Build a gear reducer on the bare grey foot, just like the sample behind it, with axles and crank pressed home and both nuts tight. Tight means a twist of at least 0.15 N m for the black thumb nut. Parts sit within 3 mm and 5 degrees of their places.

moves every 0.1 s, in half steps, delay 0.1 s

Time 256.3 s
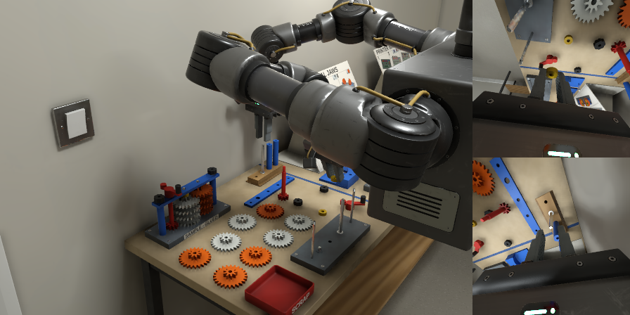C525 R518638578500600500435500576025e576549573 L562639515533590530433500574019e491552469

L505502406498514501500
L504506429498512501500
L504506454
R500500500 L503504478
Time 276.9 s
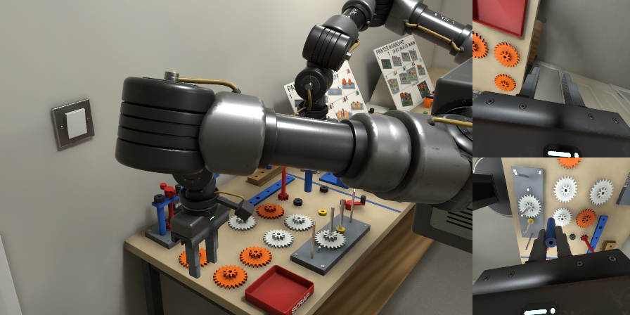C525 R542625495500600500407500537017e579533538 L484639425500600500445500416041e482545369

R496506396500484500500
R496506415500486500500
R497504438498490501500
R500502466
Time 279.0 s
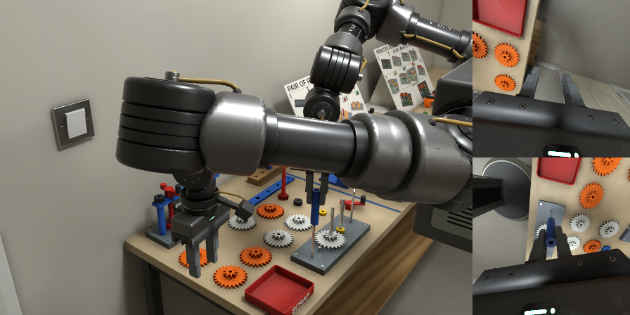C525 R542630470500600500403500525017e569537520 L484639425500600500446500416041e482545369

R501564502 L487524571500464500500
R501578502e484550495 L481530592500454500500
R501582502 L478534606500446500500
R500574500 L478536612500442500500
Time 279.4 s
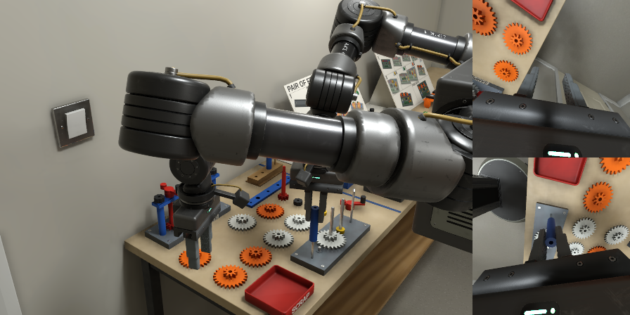C525 R542643470500600500403500525017e566544519 L481643440500600500469500405045e480547382

R500556500 L478538614500440500500
R500536500500500500515 L478536614501440502500
R503516501500500500511 L479536610501444502500
R502502499 L480538599501448502500e523534604
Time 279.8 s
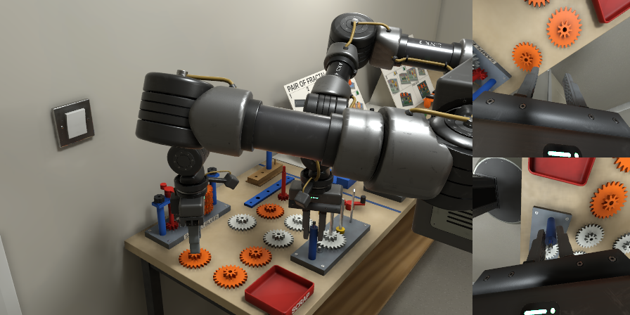C525 R542654470501600500403501524028e564553518 L476651463501600500510500401045e480554405

R500482500 L485542570500464500500e517534572
R500462500 L490542541501478502500
R500436500 L496530514
R501424502 L499516503
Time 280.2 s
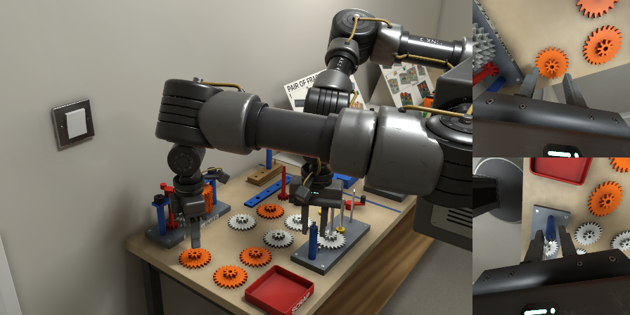C525 R542649471500600500403500524028e565551519 L473659475501600500533499405045e483561421

R499432517500506500500
R497452537500514500500
R492476566500526500500 L500498500500500500500
R487494590500534500504
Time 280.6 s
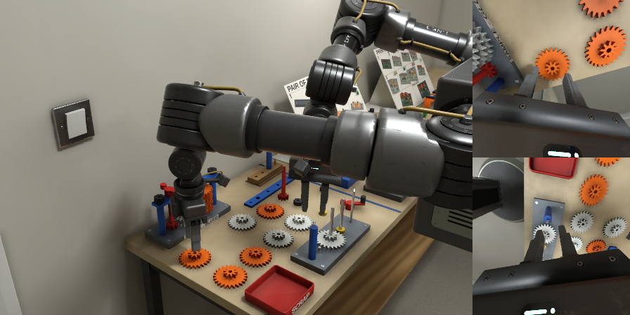C525 R541637475500600500405500530028e568542522 L473660475500600500533500405045e483563422

R486506607499540498500
R486508612500542500500
R486506614500544500497
R488506611500544500500
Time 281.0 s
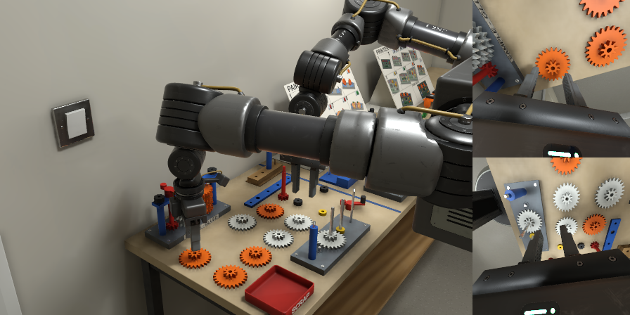C525 R538638496500600500417500555032e574542536 L473660475500600500533500405045e483563422

R486506614500542500500 L500500500
R486506612502542499500
R486506612502542499500
R488506611502542499500
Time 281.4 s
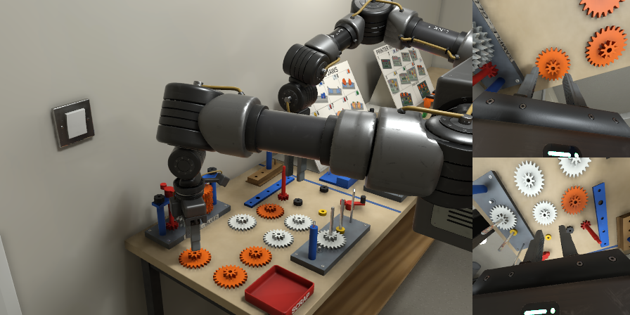C525 R535639519501600500437501578029e582545548 L473660475500600500533500405045e483563422

R486506607501542502500
R486506601501538502504
R489504583501532502500
R494502559502522499500
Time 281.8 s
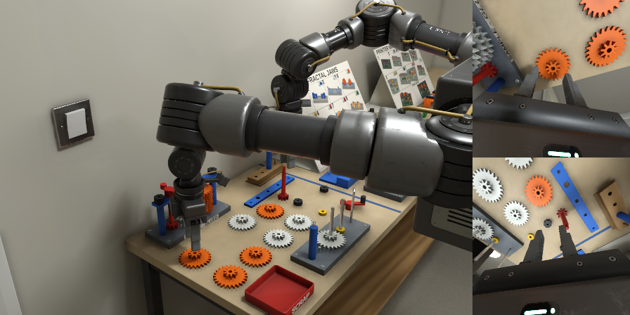C525 R532640540500600499461501592033e587548555 L473660475500600500533500405045e483563422

R495500531502512499497
R497500511
R499500503500502500500
hold
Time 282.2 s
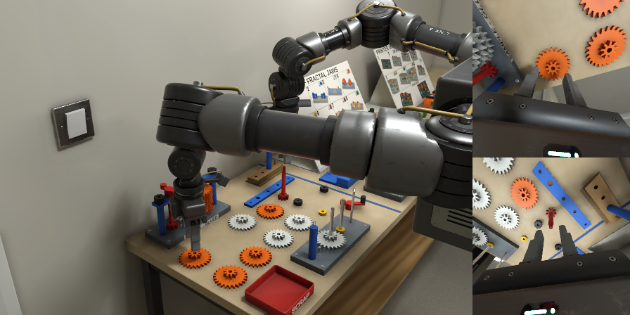C525 R531640546500600500468500595030e587549556 L473660475500600500533500405045e483563422

hold
hold
hold
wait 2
L502500499500488500500
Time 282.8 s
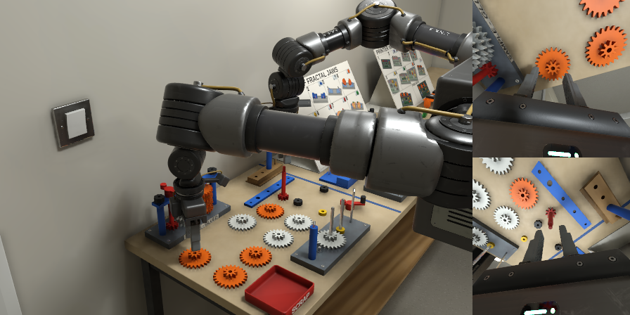C525 R531640546501600500469500595030e587549556 L473660475500600500533500405045e483563422

L502502499500476500500
L503504497500464500500
L503508497500458500500
L503512497500462500500
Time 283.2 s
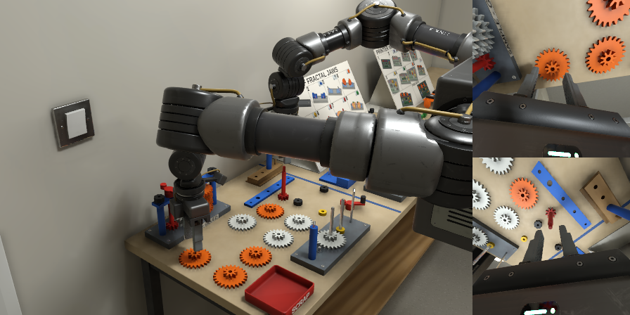C525 R531640546501600500469500595030e587549556 L473661475500600500549500413045e483564421

L502518499500472500500
L502528499500486500500
L502540499
L500532500
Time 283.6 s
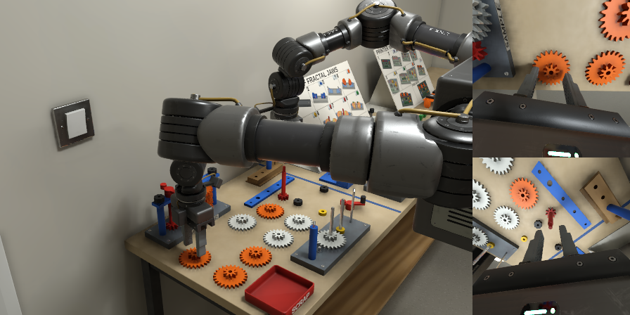C525 R531640546500600500469500595030e587549556 L474665475500600500563500422045e483568421

L500516500500500500460
L500502500500500500460
L502498499500500500460
L502498499501500502462
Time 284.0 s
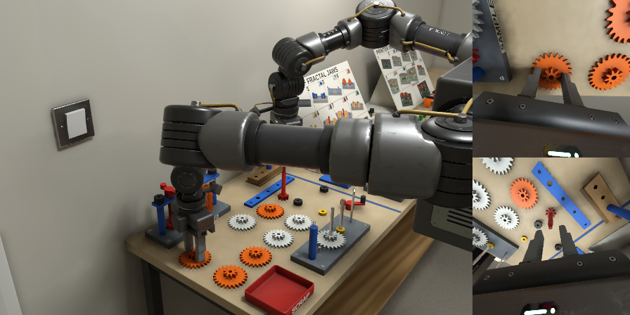C525 R531640546501600500469500595030e587549556 L474669475500600500563500422032e483571422

hold
hold
L500496500
L500482500
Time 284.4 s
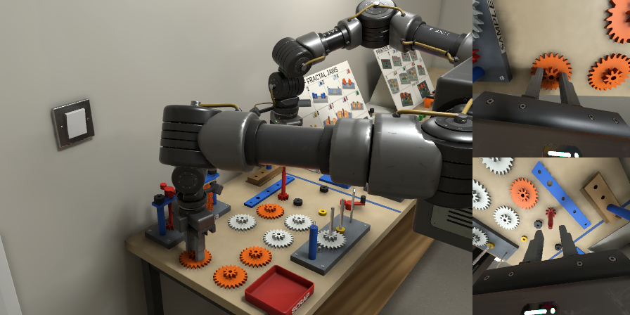C525 R531640546501600500469500595030e587549556 L474668475500600500563500422030e483571421

L500462500
L509436501e498454492
L520418504499498498500e497442490
L545414509499494498500e504438499
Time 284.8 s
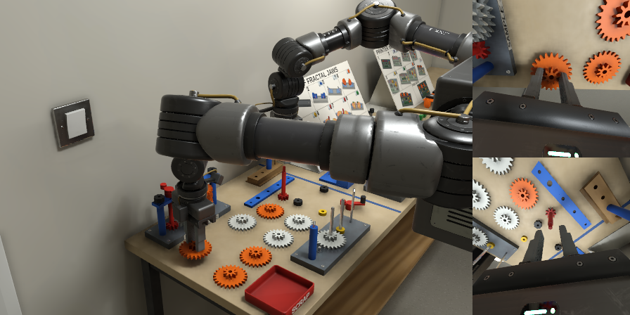C525 R531640546501600500469500595030e587549556 L475659475500600500563501423030e482566420

Re502494499 L570426515499492498500e509440510
L590440519498490501500e512450519
L598450523500488500500e517452528
L604460523499488498500e525452538
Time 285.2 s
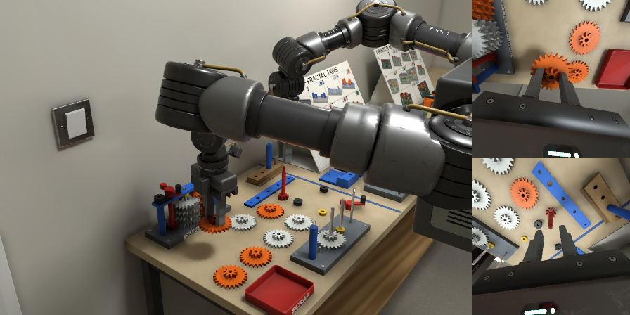C525 R531640546500600500468501595030e587548556 L489645478500600500568501427030e484554421

L604460523499488498500e529456543
L606466522499488498500
L607472524500486500500e534470552
L607480524500486500500e542466560
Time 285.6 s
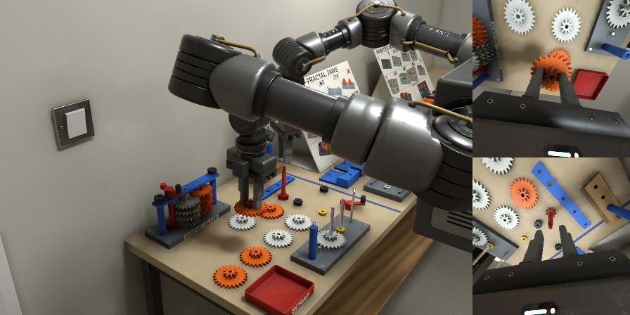C525 R531640546501600500469501595030e587548556 L509638483500600500574500433030e489546429

L609484526500486500500e546472563
L610492523499488498500e546492563
L611496525499488498500e549500566
L609504524499488498500
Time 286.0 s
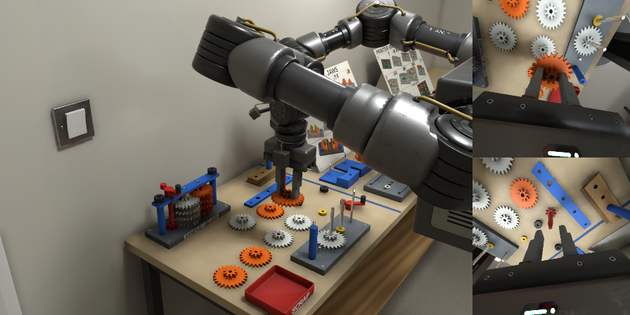C525 R531640546501600500469500595030e587548556 L531635488500600500580500440030e497541442

L609508526500486500500
L606512522500486500500
L599510520500488500500
L579508517502492499500
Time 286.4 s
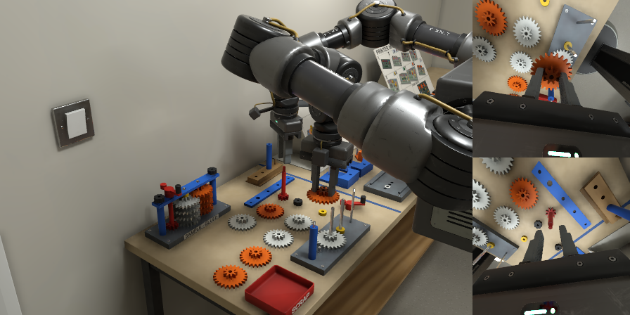C525 R531640546501600500469500595030e587548556 L553637493500600500585500448030e509543456

L557506513502494499500
L532504507
L513500502499498498500
hold
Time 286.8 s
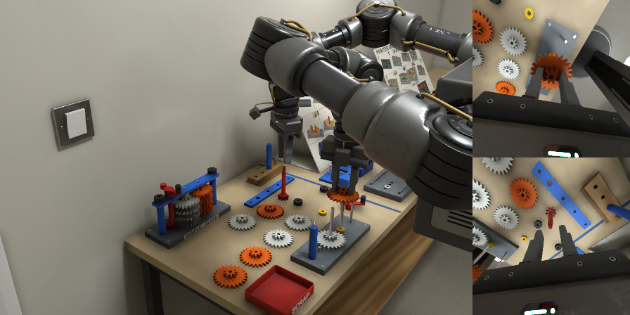C525 R531640546500600500469500595030e587548556 L563638496500600500587501451030e517545464

hold
L500500500
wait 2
L500508500
L500516500500498500500
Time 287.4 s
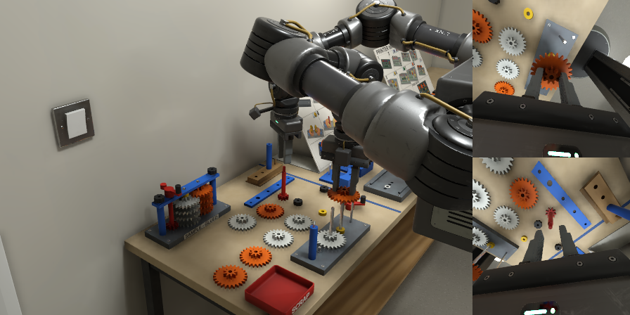C525 R531640546500600500469500595030e587548556 L563638496500600500587500451030e517546464

L500518500
L500516500
L500510500
hold
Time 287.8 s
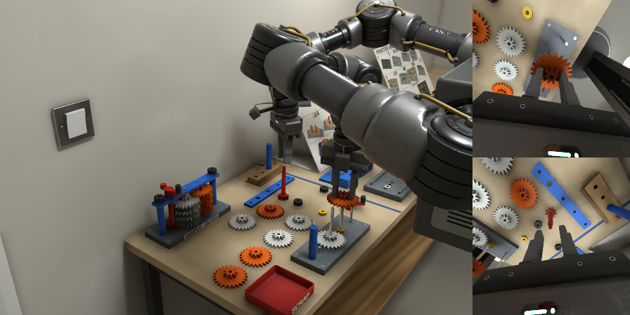C525 R531640546500600500469500595030e587548556 L563642496500600500588500452030e517548464

hold
hold
L500520500e506506504
L500542500e505526509
L500566500e506548513
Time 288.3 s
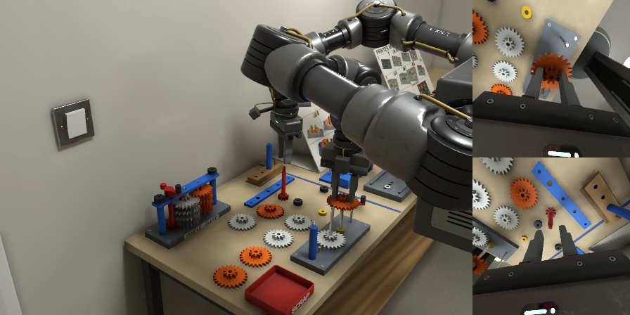C525 R531640546500600500469500595030e587548556 L563644496500600500588500452030e517549465

L500574500
L500566500
L500548500
L500534500
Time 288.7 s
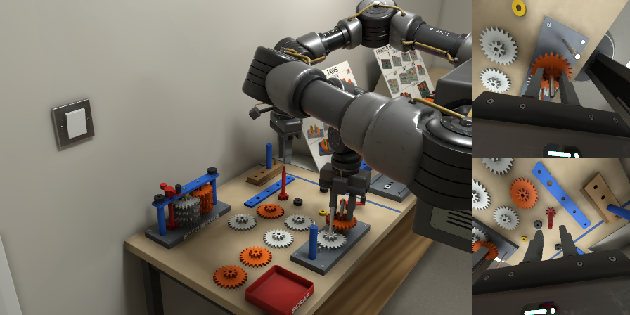C525 R531640546501600500469500595030e587548556 L563658496500600500588500452030e518559467

L500524500
L500514500
hold
hold
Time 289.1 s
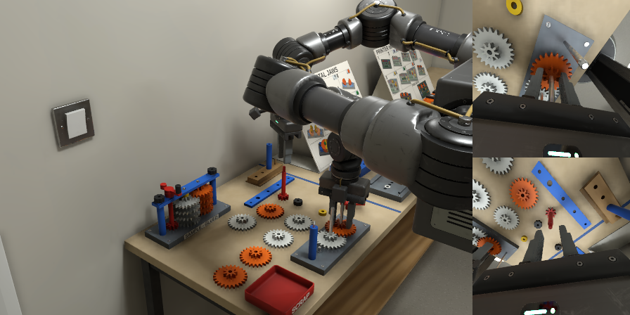C525 R531640546500600500469500595030e587548556 L563662496500600500588500452030e518563467

L500502500500500500514
L500502500500500500511
hold
hold
L500496500
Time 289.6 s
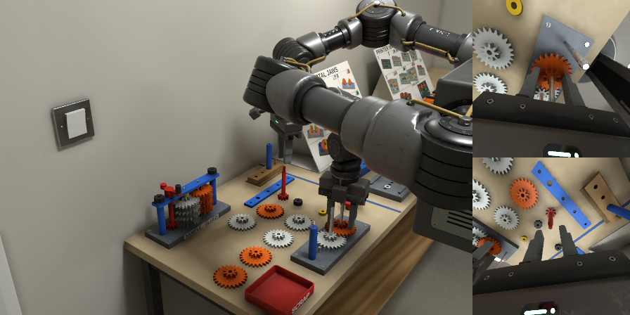C525 R531640546501600500469500595030e587548556 L563662496500600500588500452041e518564467

L499480498
L499460498
L500434500
R500502500 L500414500
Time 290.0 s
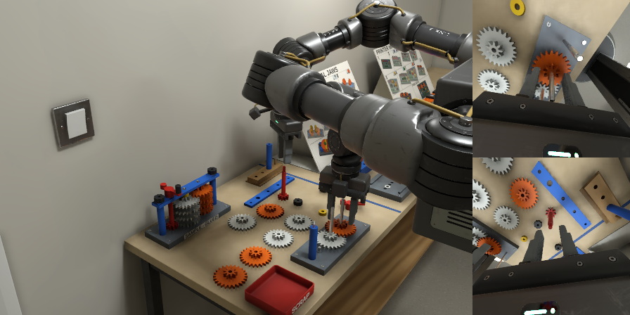C525 R531640546501600500469500595030e587548556 L563657496500600500588500452041e517561467

R499516498 L496406501e499422485
R501532497 L490414501500498500500
R501548497 L465436503500492500500
R499554498 L439460505500484500504
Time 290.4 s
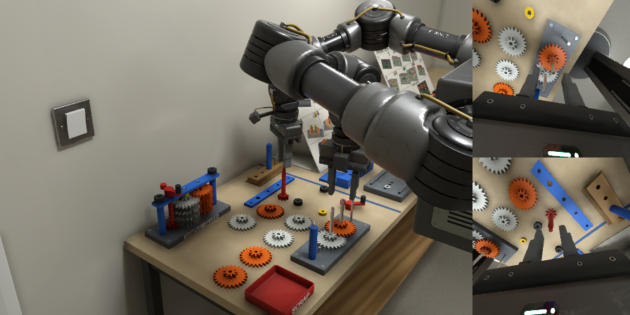C525 R531644546501600500469500595030e587550556 L561639496500600501588500453041e517547464

R497554499 L410476508498478501500
R497546499 L396482509498476501500
R500528500 L389482509500474500500
R500512500501500502470 L391482508500472500500
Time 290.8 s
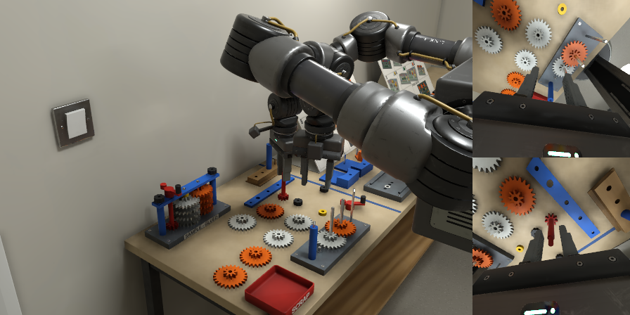C525 R531655545501600500469501595030e585558555 L543634498500600500594500467045e508543455

L390482510500472500500e469476457
R502498499 L390482510500474500500e482466464
R503482501 L388482511501474502500e483474468
R502460499 L392484510501472502500e483492474
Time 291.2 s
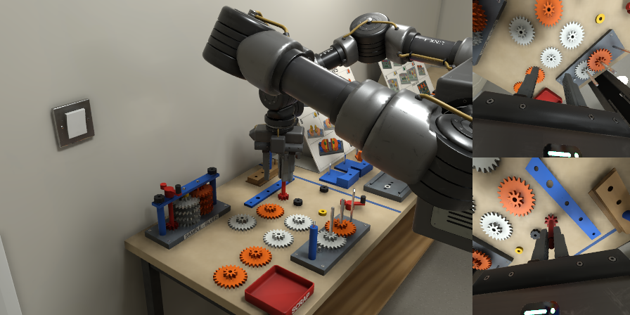C525 R531655545500600500469500595011e585558556 L521631499501600500599499485045e502539447

R499430498 L389482509501472502500e485498480
R499410492500498500500 L387482509500474500500e489502485
R505404475500492500500 L389482509500474500500e496502495
R511414450499484498500 L392484510501474502500
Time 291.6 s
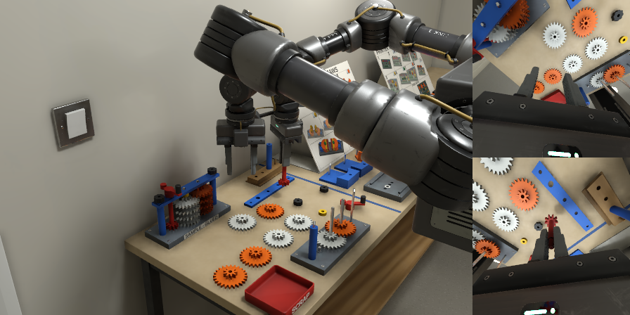C525 R531641544500600500468500595011e587550556 L498627501501600500600499504045e499538442

R518434425499476498500 L400484509501474502500
R522452405499470498500 L408486509501476502500
R524468393500468500500 L428488506501482502500
R525476389500466500500 L451490505501488502500
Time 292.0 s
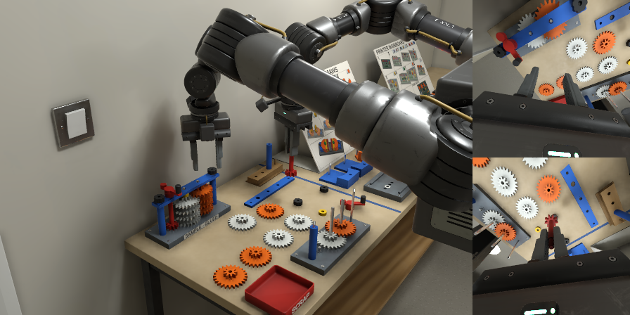C525 R535628529500600500452500588011e588540553 L479624502501600500598499521045e500540445

R525488389500466500500 L476496504
R526500386499464498500e469484455
R526514386499466498500
R523522390497466499500
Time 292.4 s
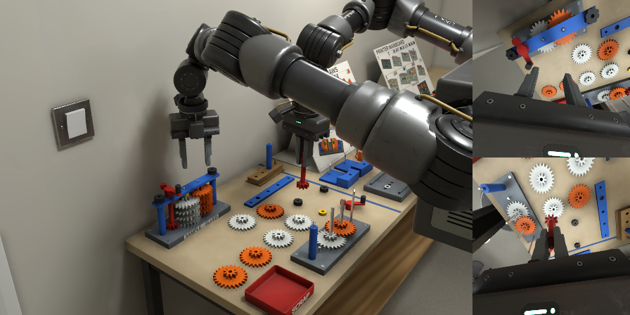C525 R540626507500600501432499574011e584536546 L474623503500600500597500525045e501541447

R524532391498466501500
R522540398498468501500
R522552405500472500500
R517558423500476500500
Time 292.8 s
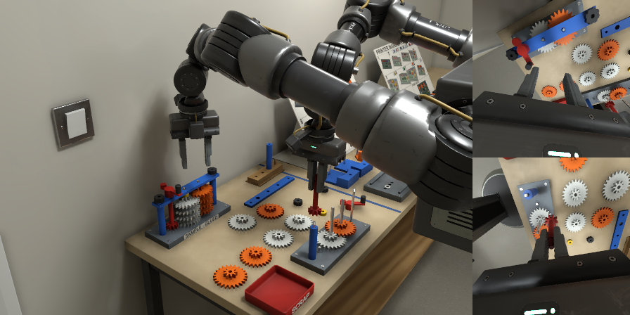C525 R545633486500600500417500556011e575538535 L474623503500600500597500525045e501541447

R511558450500484500500
R505550477
R502532493498498501500
R502514499
